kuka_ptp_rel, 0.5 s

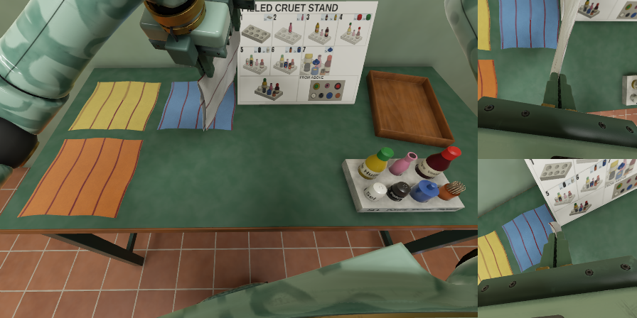R joints 120 15 -108 70 -127 98 -128, 659 -144 1100, 44 -25 -86, -48 -88 1, 2. L joints 87 3 -56 96 110 -138 101, 503 -51 1099, 37 -21 -91, -48 -88 1, 2. Torso joints 302. Base. Head -15 56. Camera 149 -17 1326, 54 -15 -83, -26 -97 0

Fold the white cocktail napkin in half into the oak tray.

R: PTP_REL {A1 0.04, A2 0.08, A3 0.01, A4 0.14, A5 -0.01, A6 0.01, A7 0.06}
R: GRIP(0.0)
L: PTP_REL {A1 0.05, A2 -0.01, A3 -0.04, A4 0.04, A5 0.04, A6 -0.01, A7 0.08}
L: GRIP(0.3)
SET_base({forward -14.2, left -102.5, turn_left 0.15})
